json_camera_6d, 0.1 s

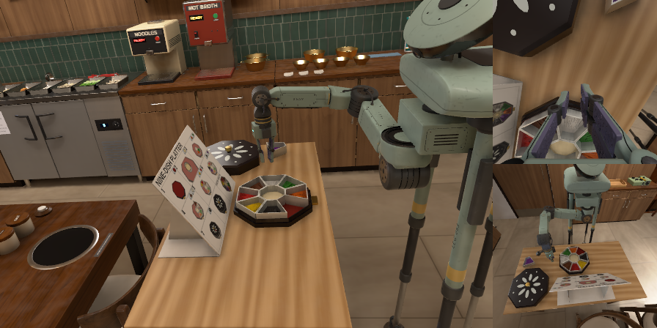R 79 -28 1411, 10 88 47, 97 -19 14, 20. Base. Camera 731, -10 -88 -46
{"arm": {"position": [0.079, -0.028, 1.411], "rotation": [-0.210, -0.441, 0.873, 0.972, -0.189, 0.138], "gripper": 0.020}, "base": [0.000, 0.000, 0.000]}

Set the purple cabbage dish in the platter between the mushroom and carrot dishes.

{"arm": {"position": [0.079, -0.027, 1.412], "rotation": [-0.210, -0.439, 0.873, 0.972, -0.189, 0.139], "gripper": 0.020}, "base": [0.000, -0.020, 0.000]}
